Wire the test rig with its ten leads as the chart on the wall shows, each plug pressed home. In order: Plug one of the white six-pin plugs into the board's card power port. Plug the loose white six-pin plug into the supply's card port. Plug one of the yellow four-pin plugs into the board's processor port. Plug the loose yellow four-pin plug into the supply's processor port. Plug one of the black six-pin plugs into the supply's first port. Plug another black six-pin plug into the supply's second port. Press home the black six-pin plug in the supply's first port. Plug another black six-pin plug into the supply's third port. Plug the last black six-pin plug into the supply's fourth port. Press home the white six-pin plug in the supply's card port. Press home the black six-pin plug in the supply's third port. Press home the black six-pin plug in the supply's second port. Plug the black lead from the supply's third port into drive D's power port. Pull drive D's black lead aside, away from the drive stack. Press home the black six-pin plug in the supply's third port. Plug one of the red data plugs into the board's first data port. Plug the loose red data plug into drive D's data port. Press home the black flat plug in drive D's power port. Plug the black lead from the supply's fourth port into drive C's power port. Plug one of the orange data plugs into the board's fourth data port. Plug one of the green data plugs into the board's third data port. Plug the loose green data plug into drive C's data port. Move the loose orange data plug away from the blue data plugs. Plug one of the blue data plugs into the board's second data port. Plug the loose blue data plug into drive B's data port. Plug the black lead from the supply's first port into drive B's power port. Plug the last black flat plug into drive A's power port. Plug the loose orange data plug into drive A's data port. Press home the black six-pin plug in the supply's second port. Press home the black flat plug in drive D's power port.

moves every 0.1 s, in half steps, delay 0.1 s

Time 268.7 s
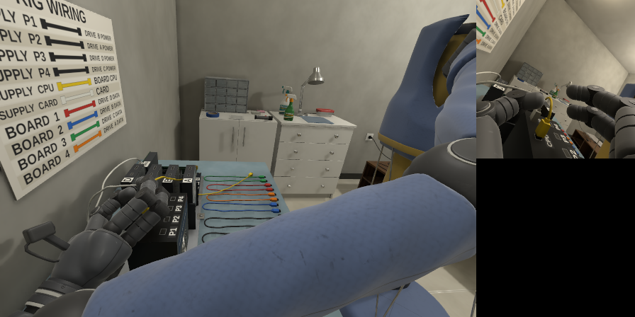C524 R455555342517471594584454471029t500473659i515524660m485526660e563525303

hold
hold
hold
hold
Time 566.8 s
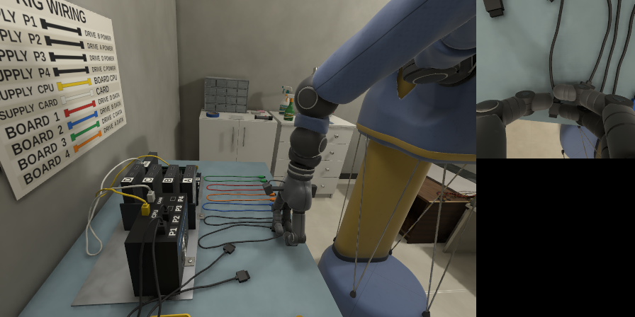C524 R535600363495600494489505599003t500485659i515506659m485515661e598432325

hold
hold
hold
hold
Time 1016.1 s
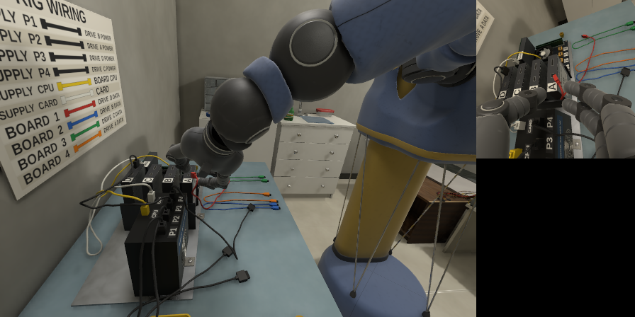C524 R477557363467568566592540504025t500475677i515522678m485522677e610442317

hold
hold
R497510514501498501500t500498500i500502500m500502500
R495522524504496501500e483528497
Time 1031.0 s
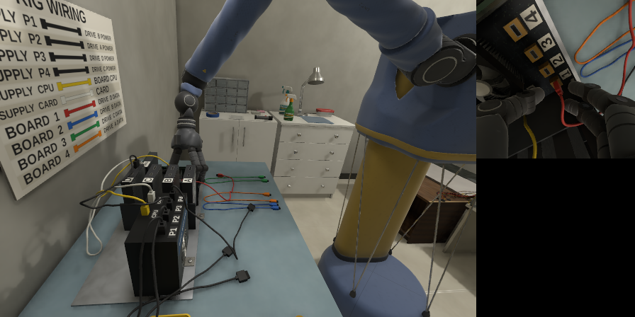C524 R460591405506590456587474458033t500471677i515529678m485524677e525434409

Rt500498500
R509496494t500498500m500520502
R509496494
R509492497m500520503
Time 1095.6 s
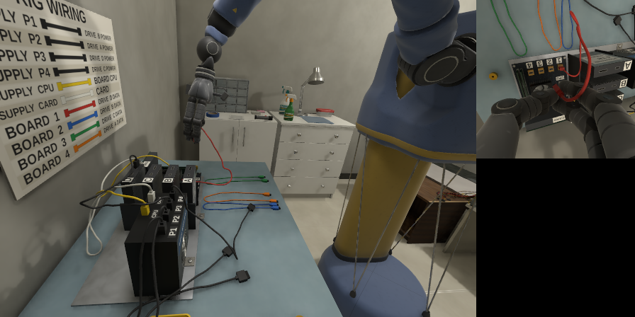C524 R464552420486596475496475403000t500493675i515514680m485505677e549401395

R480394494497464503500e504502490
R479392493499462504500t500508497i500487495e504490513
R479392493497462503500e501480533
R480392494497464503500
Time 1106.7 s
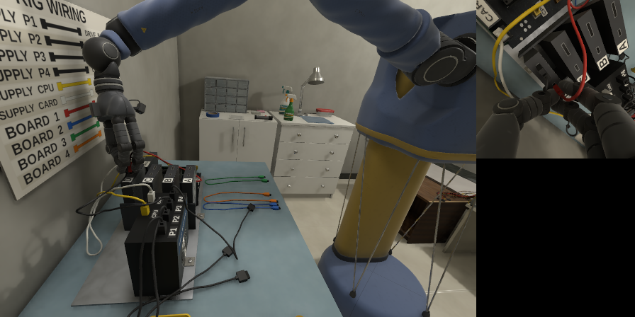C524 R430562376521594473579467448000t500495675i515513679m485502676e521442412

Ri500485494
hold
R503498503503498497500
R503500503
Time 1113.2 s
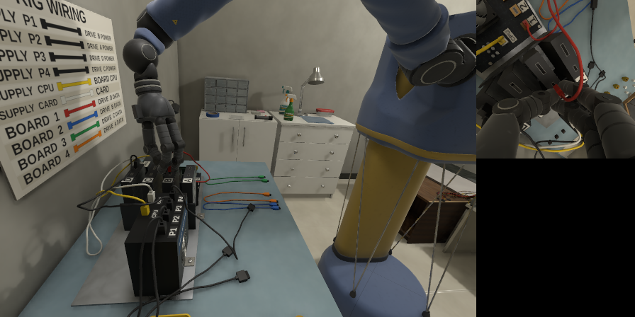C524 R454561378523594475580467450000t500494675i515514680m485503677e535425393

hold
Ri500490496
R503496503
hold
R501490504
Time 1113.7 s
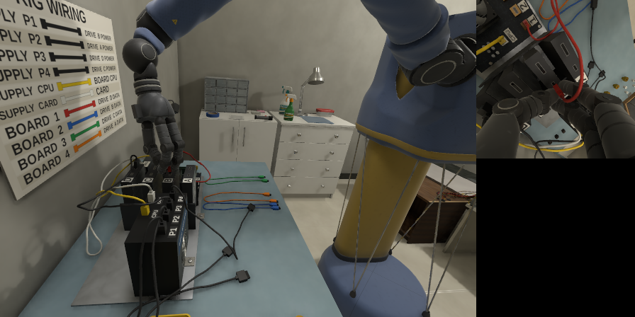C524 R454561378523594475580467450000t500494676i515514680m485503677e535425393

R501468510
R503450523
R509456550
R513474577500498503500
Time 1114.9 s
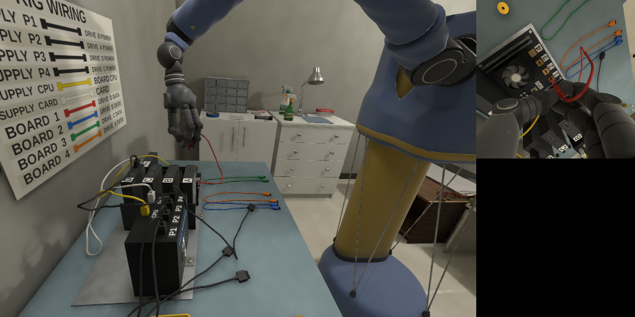C524 R459562418521595476583470453000t500493675i515513680m485503677e532425400

R501580521501500501500t500506498i500489496
R501572513t500507497i500488495m500497498
R503560503t500509497i500487495m500495498
R503552497t500510495i500486494m500494497
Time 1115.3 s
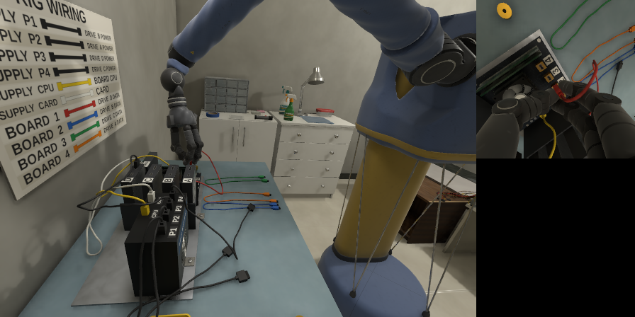C524 R459579422521595476583470453000t500493675i515513680m485503676e526435402

R502548493t500511495i500484494m500493497
R500544492t500513494i500483493m500492496
R500524494t500508497i500487495m500496498
Rt500509496i500486494m500495498
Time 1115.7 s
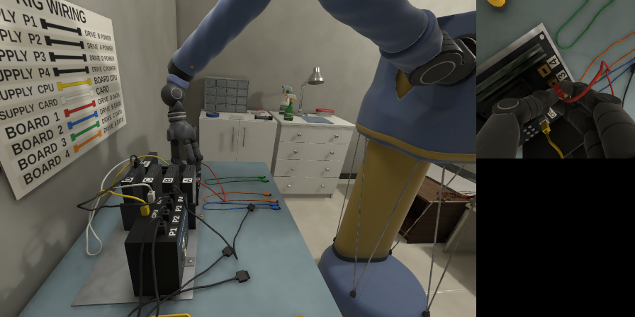C524 R458590420521595476583470453000t500494675i515513680m485502676e524441404

Rt500505498i500489496m500498499
Rt500504498i500490496
Rm500498499
Rt500505498
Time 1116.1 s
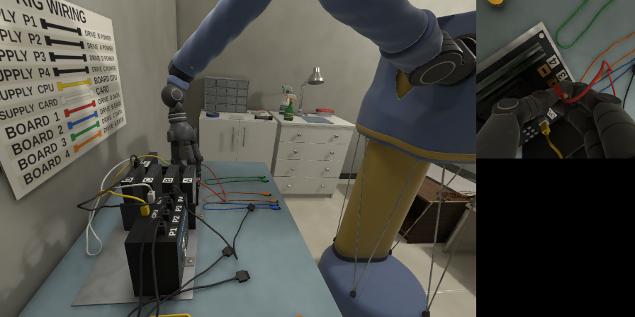C524 R459590420521595476583470453000t500493676i515513680m485503677e524442403

hold
R503500503500502503500
hold
R503498500
R501498501
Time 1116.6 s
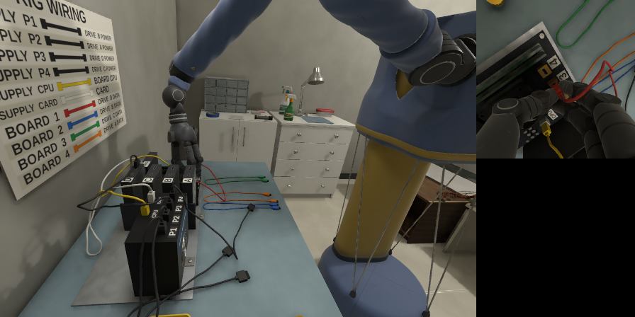C524 R459591420519595476583471452000t500493676i515513680m485503677e524441403

hold
hold
R503498500500500503500t500507497i500489495m500497498
Rt500511495i500485494m500494497
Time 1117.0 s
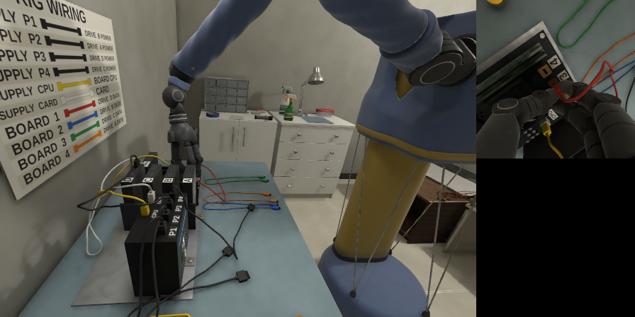C524 R459591420519595476583471452000t500493676i515513680m485503677e524442403

R503498500m500493497
R503500500501500501500t500511495
R503500503
R503500503
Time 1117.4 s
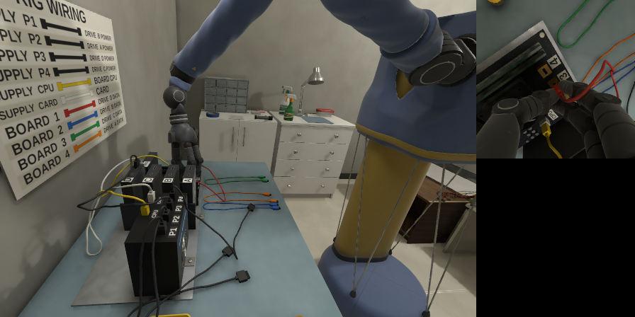C524 R459591420518596477583473452000t500494675i515513680m485503677e524441402

R501502501
R501504501t500512494i500483493m500492496
R501504501t500515492i500481492m500490495
R501504501t500518490i500478490m500488493
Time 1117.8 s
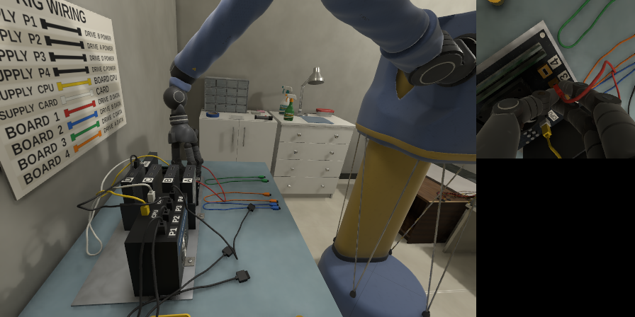C524 R459592420518596477584473452000t500494675i515513680m485503677e524442402

Rt500520489i500476489m500486492
R501504501t500522487i500474487m500484491
Rt500525485i500471486m500482490
hold
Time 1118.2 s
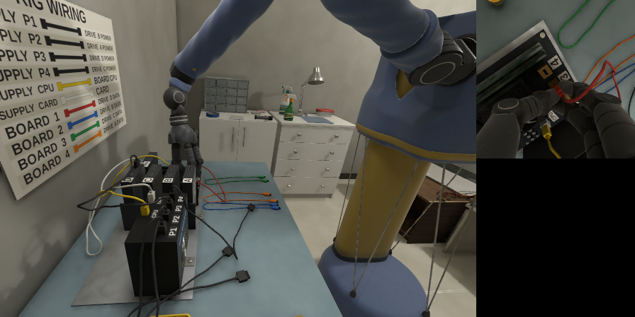C524 R459592420518596477584473452000t500495675i515513679m485502676e524442402

hold
R503504500t500524486
hold
R503506503
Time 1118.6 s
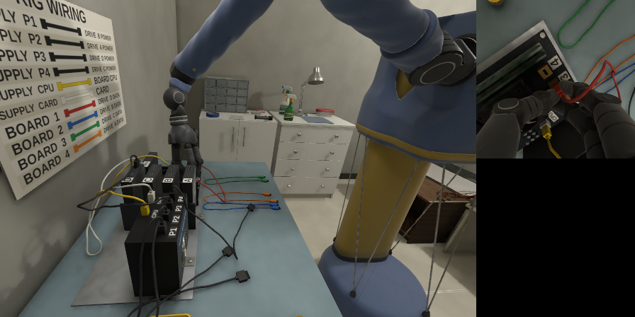C524 R459592420518596477583473452000t500495674i515513679m485502676e524442402

hold
R501508501
R500508500
R501510501
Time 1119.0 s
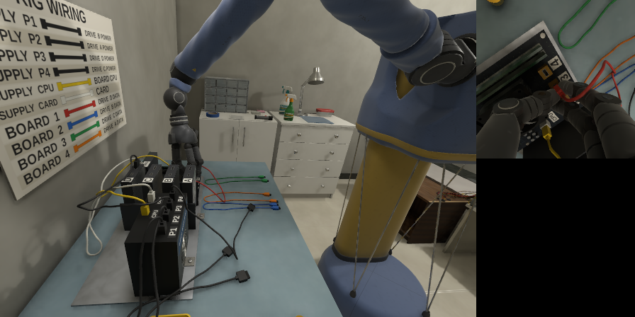C524 R459592420518596477584473452000t500496674i515513679m485502676e524442402

hold
hold
R503510500
hold
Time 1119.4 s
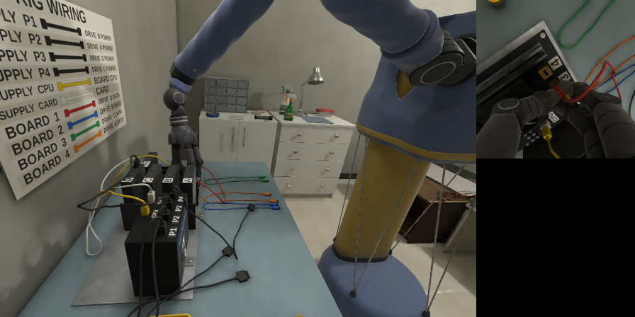C524 R459593420518596477584473452000t500496674i515513679m485502676e524442402

hold
R503512503
hold
R501512501
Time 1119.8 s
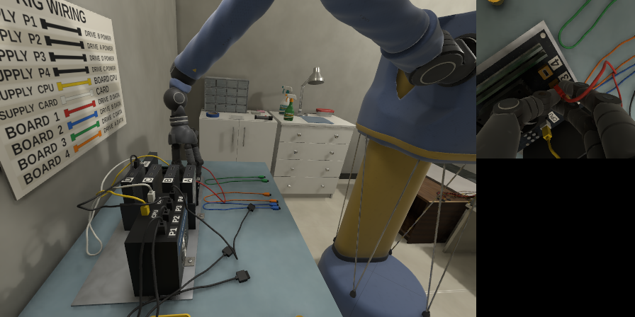C524 R459593420518596477584473452000t500496674i515514680m485502676e524442402

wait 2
R503506500
R503500500
R501498501
hold
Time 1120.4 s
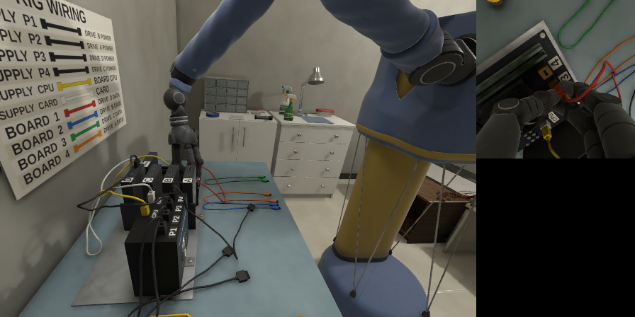C524 R459593420518596477583473452000t500496674i515514680m485502676e524442402

hold
Rt500522487i500473487m500484491
Rt500517491i500478490m500488494
Rt500512494i500482492m500492496
R501498501t500507497i500486495m500496498
R501496501t500504498i500489496m500498499
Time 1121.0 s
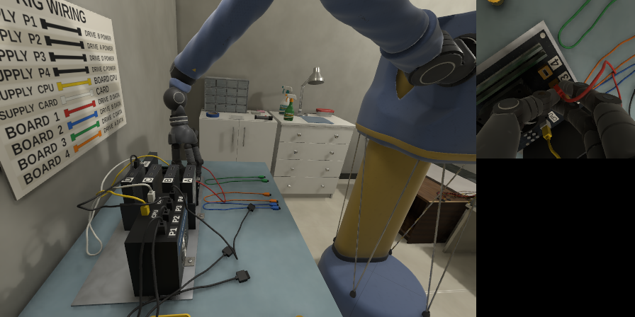C524 R459592420518596477583473452000t500495675i515514680m485502676e524442402

R501494501t500503499i500490497m500499500
Rt500502499i500491497
R503494500t500501500i500492497m500501500
Rt500501500i500493497m500501500
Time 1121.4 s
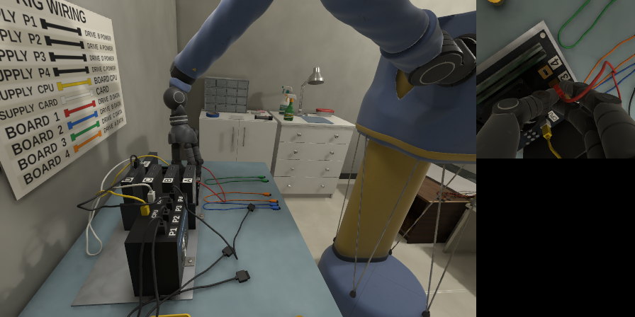C524 R459592420518596477584473452000t500494675i515514680m485503677e524442401

hold
Rt500501500
hold
Rt500501500m500501501
Rt500501500
hold
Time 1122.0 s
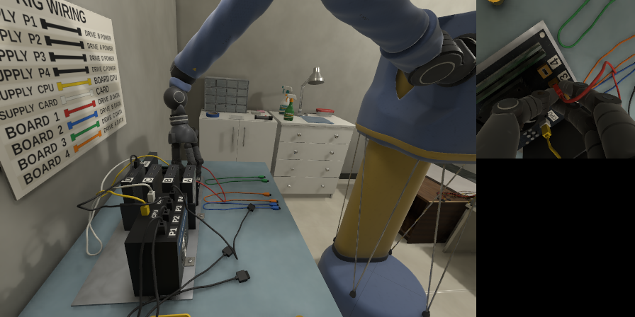C524 R459592420518596477584473452000t500493676i515514680m485504677e525441401

Rt500501500
R501494501
hold
R503494503
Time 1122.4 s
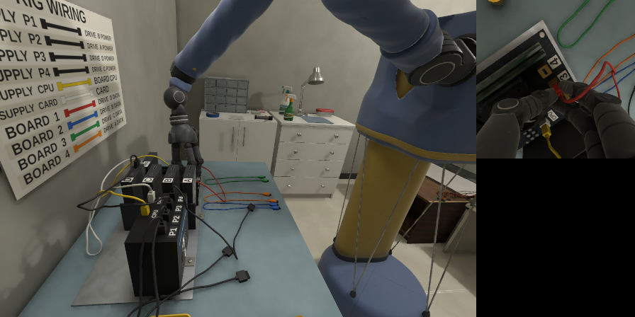C524 R459592420518596477584473452000t500492677i515513680m485504678e525441401

R503494503
R503492503
hold
hold
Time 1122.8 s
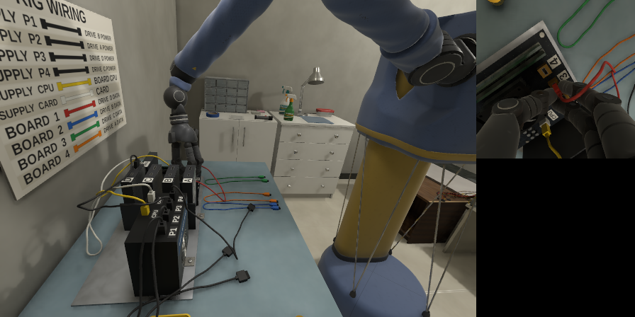C524 R459591420518596477584473452000t500491677i515513680m485505678e525441401

hold
hold
hold
R501498501t500503498
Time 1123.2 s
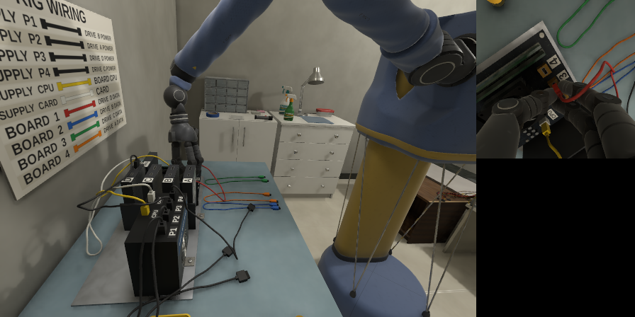C524 R459591420518596477584473452000t500492677i515513679m485505678e525441401

Rt500507496i500490496m500496498
Rt500512494i500487495m500493496
Rt500514493i500485494m500491495
Rm500492496
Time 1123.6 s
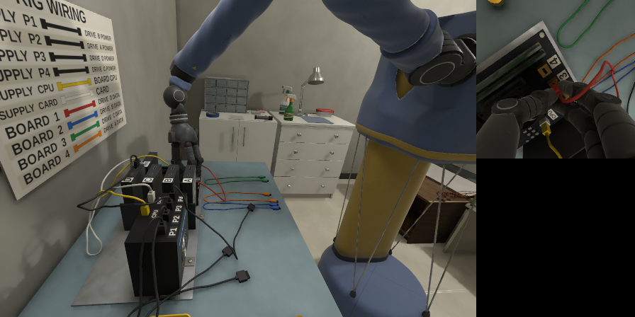C524 R459591420518596477584473452000t500492676i515513679m485503677e525441401

hold
Rt500513494
R503486503
R503470503
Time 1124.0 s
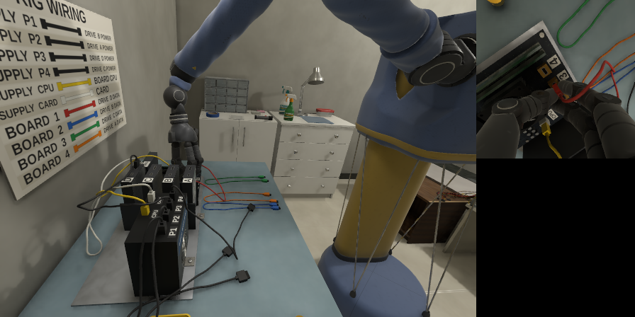C524 R459591420518596477584473452000t500493676i515513679m485503676e525441401

R501442501
R501420501
R497406497
R487404493499498499500t500516493i500482493m500490496
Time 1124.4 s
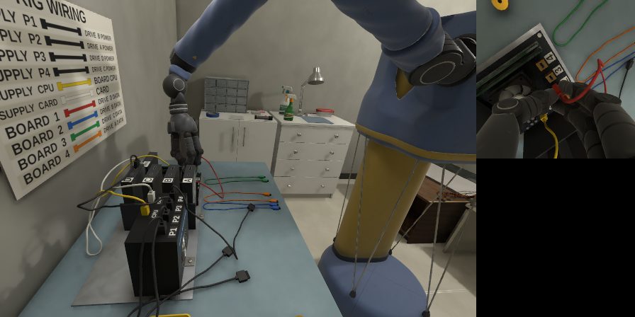C524 R459580420517596477584473452000t500493676i515513679m485503676e528435399

R469408480499498501500t500518490i500480491m500488494
R455416471499496501500t500521488i500478490m500486493
R451424453t500524486i500475488m500484491
R454436441499498501500t500520489i500478490m500486493
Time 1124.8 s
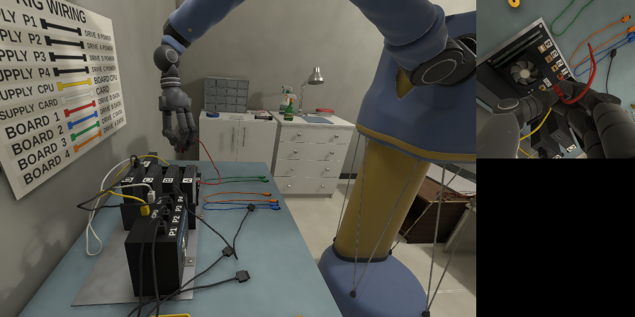C524 R452561415517596477585474454000t500494676i515513679m485502676e531426400

R468452427t500523487i500475489m500484492
R483468419t500522487i500476489m500485492
R493480412t500517491i500480492m500489495
R497486411t500512494i500485494m500494497
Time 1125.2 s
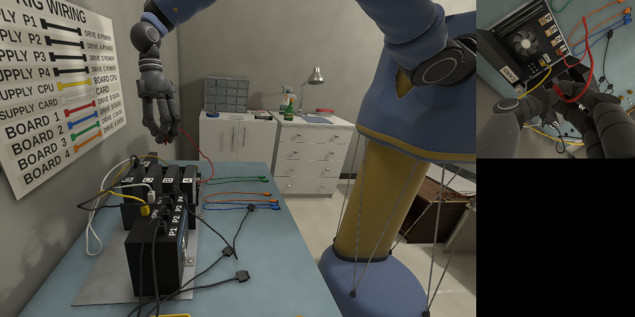C524 R445551400517596477585474454000t500494675i515512679m485502676e533423401

R498490412
R500490419
R502492451
R502494484
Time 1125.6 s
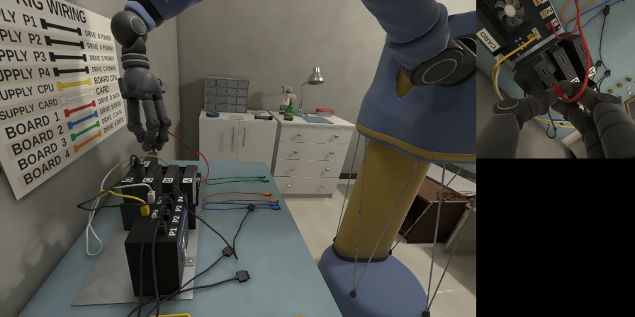C524 R444549381517596477585474454000t500493676i515513680m485503677e535422396

hold
hold
hold
R483506488496502499500
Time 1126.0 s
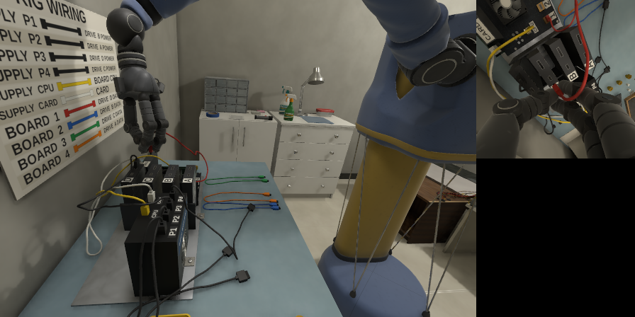C524 R443549379517596477585474454000t500493676i515513680m485503677e535422396

R466516477496504496500
R462526478497506494500t500514493i500483493m500492496
R468526481496506496500t500513494i500484493
R485526490t500515492i500482492m500491495
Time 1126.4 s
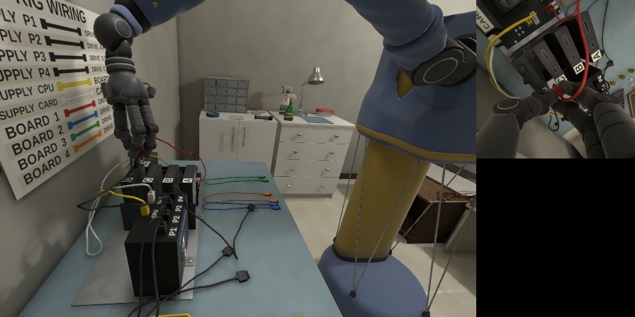C524 R437552374519595475583471453000t500493676i515513680m485503677e529429403

R497524500t500515493i500483493m500491496
R501520504t500512494i500485494m500493497
R498518507
R494514511
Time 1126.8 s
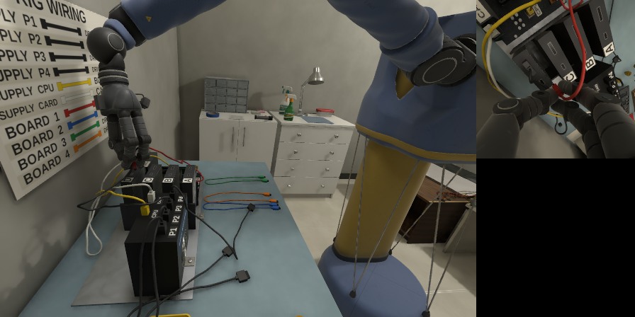C524 R435558373519594473582469452000t500493676i515513680m485503677e526435405

R491508514
R496502510
hold
hold
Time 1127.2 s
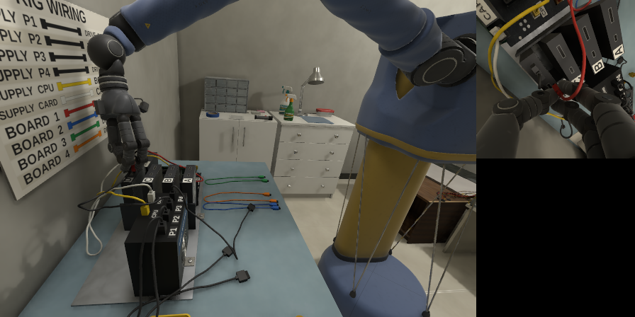C524 R433561375519594473582469452000t500493676i515513680m485503677e524438407

hold
R503496503
hold
hold
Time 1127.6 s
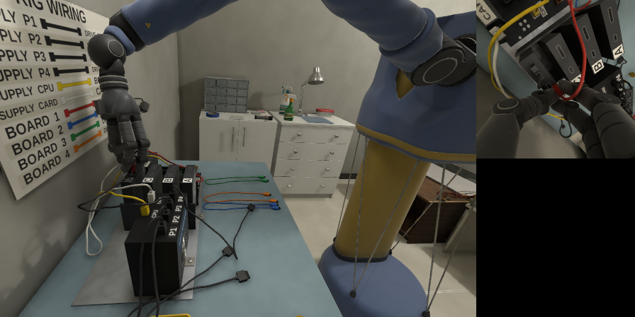C524 R433561375519594473582470452000t500493676i515513680m485503677e524438407

R500500503503498500500
R497502503506496500500
R494502503
R493498501
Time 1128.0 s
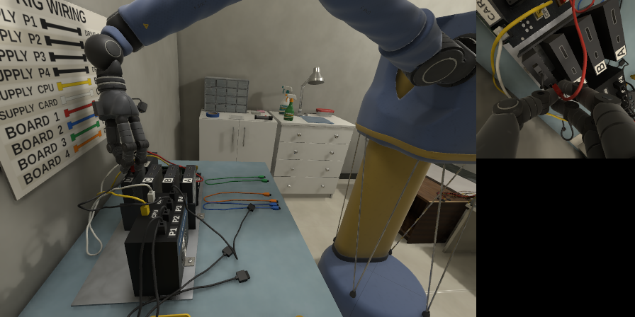C524 R432562375520595476583471453000t500493676i515513680m485503677e524439407

R491498503
R493496501
R501496501
R508496503
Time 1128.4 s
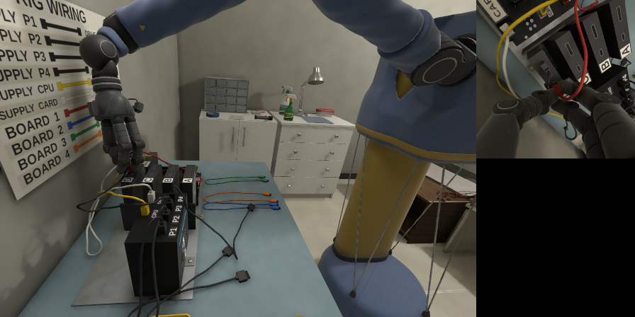C524 R430562375520595476583471453000t500493676i515513680m485503677e522442409

R508496503
hold
hold
hold
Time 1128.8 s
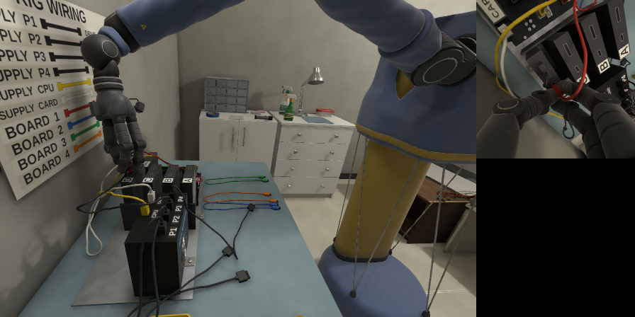C524 R430562375519595476583471453000t500493676i515513680m485503677e523441408

R504498501500502497500
R504500501500504494500
hold
hold
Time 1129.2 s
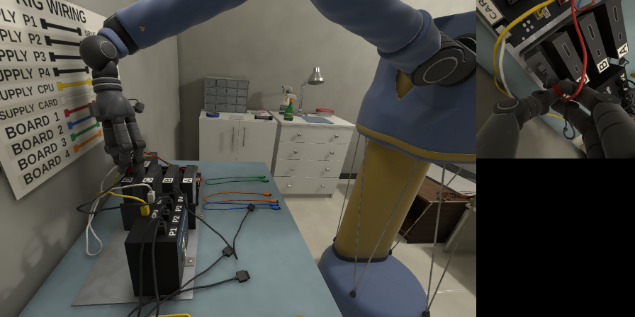C524 R431562375521595475581469451000t500493676i515513680m485503677e522442410

hold
R504498501
R504500501
R503502503
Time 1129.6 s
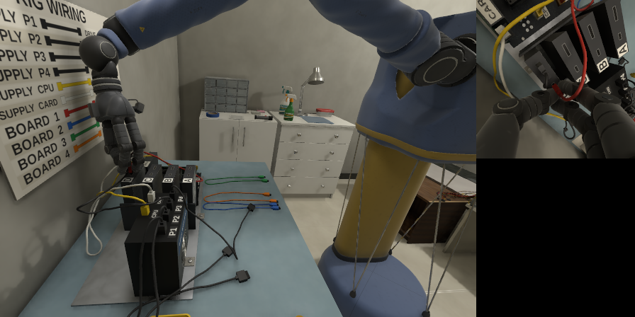C524 R431562375522595475581469451000t500493676i515513680m485503677e521443411

R504502504t500514493i500483493m500492496
R503504503t500517492i500481492m500489495
R501504501t500519489i500479490m500487493
R503506503t500522488i500476489m500485492
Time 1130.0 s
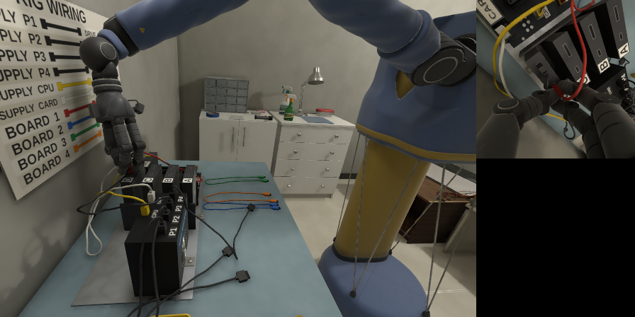C524 R430563375522595475581469451000t500494675i515513680m485502677e521443411

R504506501t500524486i500474488m500483491
Rt500526484i500472486m500481490
hold
hold
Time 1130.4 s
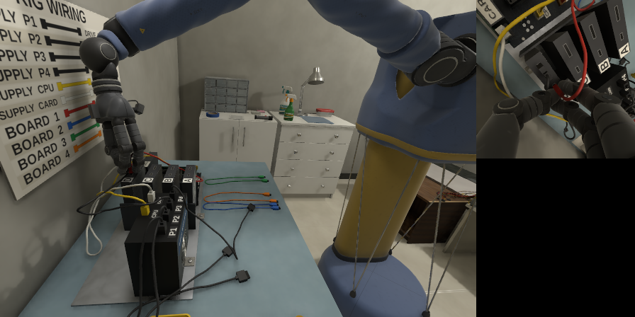C524 R430563375522595475581469451000t500495675i515513679m485502676e521444411

hold
R504506501
R504506504
hold
R503508503
hold
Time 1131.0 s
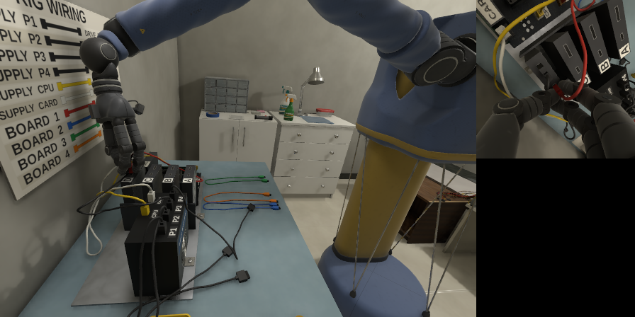C524 R430563375522595475581469451000t500495675i515513679m485502676e521444411

hold
hold
R504508501
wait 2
R503506503500504500500
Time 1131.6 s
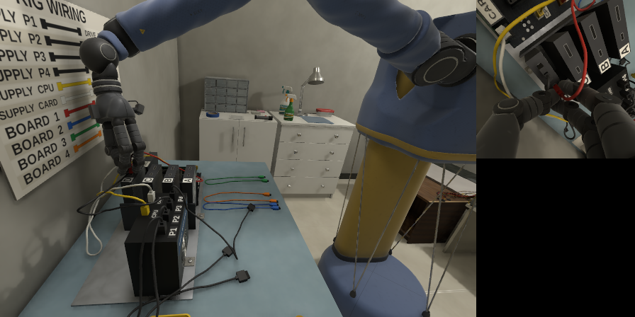C524 R430563375522594475581469451000t500495674i515513679m485502676e521444411

R500506503499506499500
R503506503500506500500
R504504501500508500500
R506504503500508500500
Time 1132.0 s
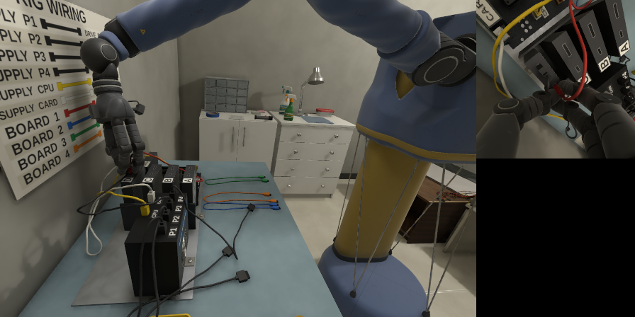C524 R430563375521594475579468448000t500495674i515513679m485502676e521444412

R504504504499506501500
hold
R501504504500496500500
R501506501500492500500
